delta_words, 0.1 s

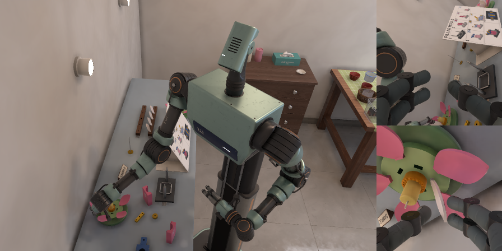R -354 1298 928, -20 85 49, -81 14 -57, 18, tips 0 -18 145, 12 17 146, -12 17 146. L 139 1095 875, -56 8 82, 43 88 21, 20, tips 0 19 145, 12 -18 147, -12 -18 146. Base. Camera 2192, 3 64 77, 100 -5 0

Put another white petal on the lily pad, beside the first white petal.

R right 5 up 24 near 8 tipaway 0 close 1t500500500i500500500m500500500 L right 0 tipaway 0 open 1t500499500i500500500m500500500 B500500500
